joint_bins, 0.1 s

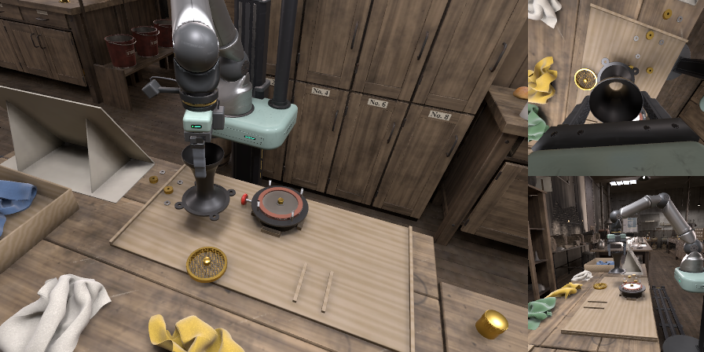R joints 9 29 40 91 -20 67 -78, 545 173 223, 0 0 -100, -92 -39 0, 88. Torso joints 538. Camera 1011 461 610, -74 -24 -62, -36 93 6

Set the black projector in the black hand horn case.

124 127 136 131 125 128 141 181 128
